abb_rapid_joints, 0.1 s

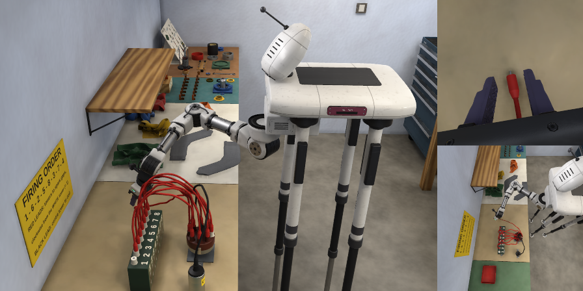R joints 40 96 -101 111 66 -82 -78, 774 74 50, 38 -19 -91, -45 -89 -1, 35. Torso joints 667. Base. Camera 344 1630 1202, 4 -87 -49, -100 -5 0
MoveAbsJ [40.1,95.6,-100.7,111.1,66.1,-81.8,-78.1], vmax, fine, tool0;
g_MoveTo 35.3;
Set_torso [666.9];
Set_base [0.0,0.0,0.0];

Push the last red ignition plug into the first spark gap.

MoveAbsJ [40.1,93.5,-103.7,112.4,61.2,-79.9,-77.0], vmax, fine, tool0;
g_MoveTo 26.3;
